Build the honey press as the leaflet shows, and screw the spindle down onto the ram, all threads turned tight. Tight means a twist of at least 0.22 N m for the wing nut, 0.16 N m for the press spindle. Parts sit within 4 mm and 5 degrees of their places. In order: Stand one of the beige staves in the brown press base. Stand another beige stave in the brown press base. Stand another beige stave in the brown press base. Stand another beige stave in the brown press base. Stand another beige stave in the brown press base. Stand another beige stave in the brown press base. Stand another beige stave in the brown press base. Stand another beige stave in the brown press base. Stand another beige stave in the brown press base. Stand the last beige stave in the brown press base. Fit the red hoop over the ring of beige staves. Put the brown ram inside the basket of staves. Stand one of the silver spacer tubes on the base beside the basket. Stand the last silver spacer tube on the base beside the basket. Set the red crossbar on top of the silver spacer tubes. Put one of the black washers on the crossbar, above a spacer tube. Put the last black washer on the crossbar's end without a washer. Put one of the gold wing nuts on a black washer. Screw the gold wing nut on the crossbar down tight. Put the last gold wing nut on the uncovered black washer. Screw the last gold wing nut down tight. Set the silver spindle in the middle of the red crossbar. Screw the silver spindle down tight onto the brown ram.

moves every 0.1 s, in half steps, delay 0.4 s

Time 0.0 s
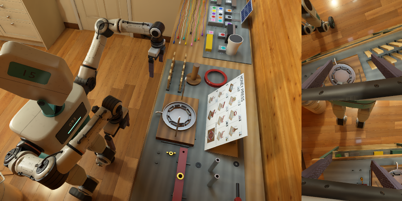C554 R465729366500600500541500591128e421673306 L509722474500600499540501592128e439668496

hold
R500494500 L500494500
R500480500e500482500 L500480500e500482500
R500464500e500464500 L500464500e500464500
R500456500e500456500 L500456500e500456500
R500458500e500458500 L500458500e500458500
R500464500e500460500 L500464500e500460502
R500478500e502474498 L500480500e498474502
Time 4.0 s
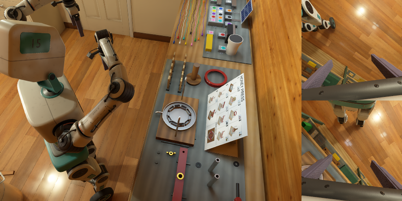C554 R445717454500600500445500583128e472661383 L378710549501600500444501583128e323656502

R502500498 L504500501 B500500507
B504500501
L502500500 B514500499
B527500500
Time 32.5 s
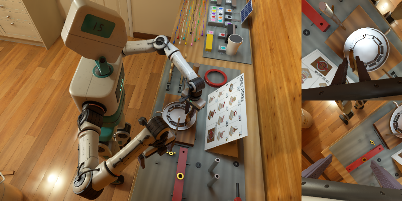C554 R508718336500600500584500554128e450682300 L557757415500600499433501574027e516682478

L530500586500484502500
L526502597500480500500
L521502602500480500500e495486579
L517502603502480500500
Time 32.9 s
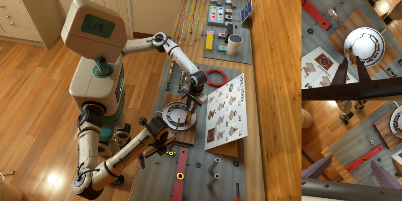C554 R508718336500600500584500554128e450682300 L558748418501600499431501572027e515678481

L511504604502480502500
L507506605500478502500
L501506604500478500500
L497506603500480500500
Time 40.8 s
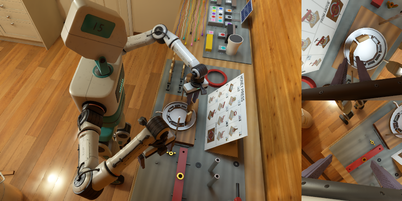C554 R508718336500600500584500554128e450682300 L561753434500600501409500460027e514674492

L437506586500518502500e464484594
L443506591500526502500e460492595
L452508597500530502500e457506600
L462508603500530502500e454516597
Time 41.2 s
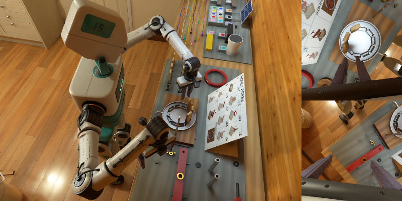C554 R508718336500600500584500554128e450682300 L551748443501600501408501461027e510667505

L471510605500530502500e449524594
L479508605500530502500
L487508607502528502500
L496508608502528502500
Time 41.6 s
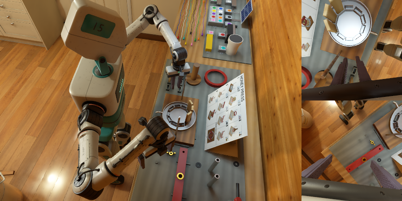C554 R508718336500600500584500554128e450682300 L538749463501600500403501478027e501666527

L503508604500528502500e451556562
L509510592500526502500
L511514565502518500500
L510516537502510500500
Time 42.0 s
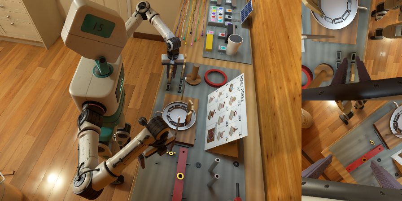C554 R508718336500600500584500554128e450682300 L533751487501600500400501500027e489673547

L506520517
L501520506
L500512500
hold
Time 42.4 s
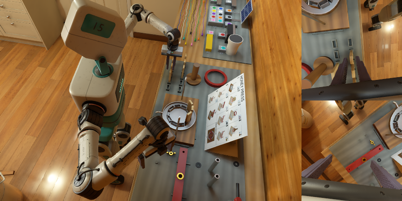C554 R508718336500600500584500554128e450682300 L534754506500600499402500519027e479683558

hold
hold
L502508500
L503518497500500500494
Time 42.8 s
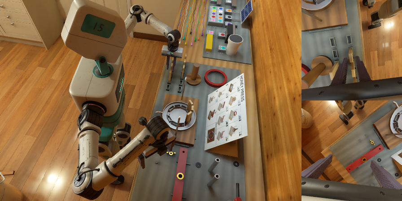C554 R508718336500600500584500554128e450682300 L535757508500600500402500520027e479685559

L503532497
L502540500e508520500
L500534500e506518501
L500522500e502512502
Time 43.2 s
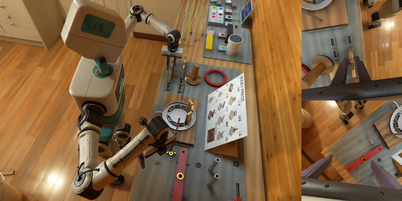C554 R508718336500600500584500554128e450682300 L535758508500600500402500520027e479685558

L500512500
hold
hold
L500500500500500500479
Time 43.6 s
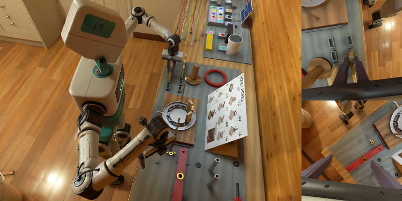C554 R508718336500600500584500554128e450682300 L535765508500600500402500520021e481688558

hold
hold
hold
L500498500
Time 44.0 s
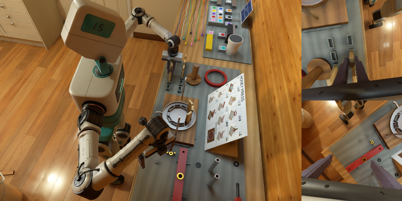C554 R508718336500600500584500554128e450682300 L535767508500600500402500520021e481689559

L500488500
L500472500
L499450496500506500500
L496434491502512500500
L488438474502518500500
L483450453500524500500
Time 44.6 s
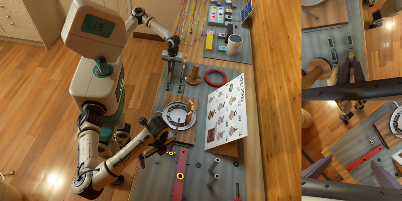C554 R508718336500600500584500554128e450682300 L535767508500600500402500520011e481689559

L481470426500530502500e532466468
L485486405500534502500e545460455
L491496397500536500500
L497500396498536500500
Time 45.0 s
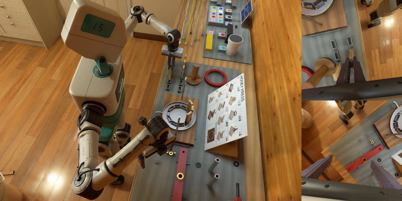C554 R508718336500600500584500554128e450682300 L534754505501600500404500529011e480685558

L503502397498534500500
L509500395498534500500e555480424
L511498397498536500500e551482419
L515498396498536500500e546488416
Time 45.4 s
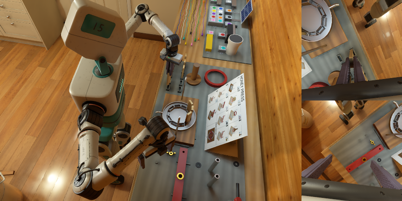C554 R508718336500600500584500554128e450682300 L531749486500600501414500552011e490678548

L520498399498534498500
L523496401498534498500
L524492400498536498500
L526492400500536498500
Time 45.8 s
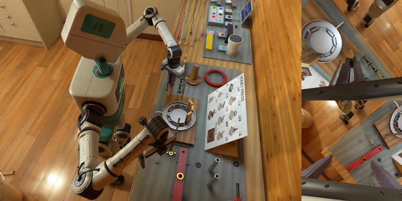C554 R508718336500600500584500554128e450682300 L533749462499600501432499573011e503673531

L529492401500534498500
L531490403500534498500
L533488410498532498500
L529492422500528500500
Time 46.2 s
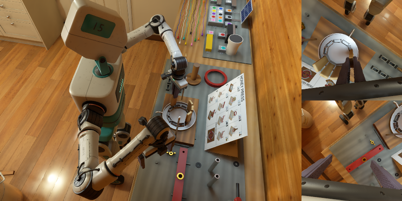C554 R508718336500600500584500554128e450682300 L538748440499600500454500589011e512674510

L521500446500520498500
L514510470500512498500
L508514490
L502518500
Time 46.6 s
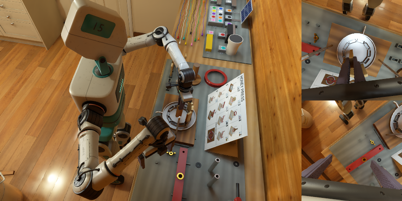C554 R508718336500600500584500554128e450682300 L544746418499600500479500598011e516677488

L500512502
hold
hold
L500500500
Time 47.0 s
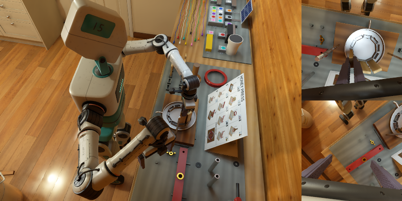C554 R508718336500600500584500554128e450682300 L547748410500600501489499599011e515680478

hold
L500506500e497496505
L498514502498502498500
L498520502
L500526502
L500528500500500500516
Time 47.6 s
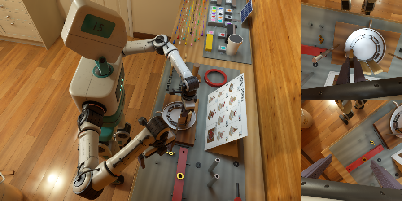C554 R508718336500600500584500554128e450682300 L548749410500600500489500599011e516681478

L500524500
L500516500
hold
hold
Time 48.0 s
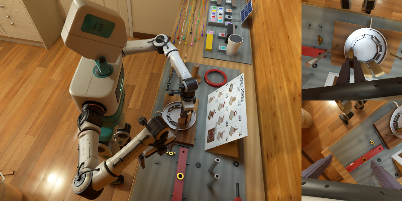C554 R508718336500600500584500554128e450682300 L547753411500600499490501599011e516682480

hold
hold
L500500500
hold
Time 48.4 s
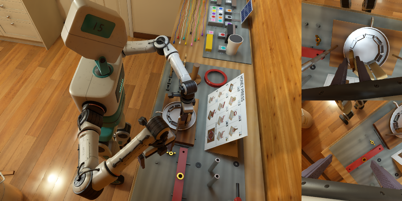C554 R508718336500600500584500554128e450682300 L547757411501600499490501599027e517684480

hold
hold
L500488500
L500474500
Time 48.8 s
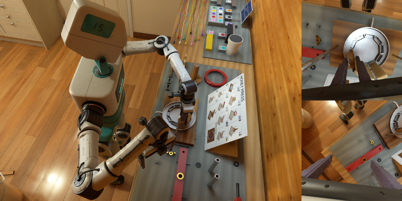C554 R508718336500600500584500554128e450682300 L547757411501600499490501599027e517684480

L499458504500496500500
L495448513500492502500
L486454536500484500500
L475470561500476500500
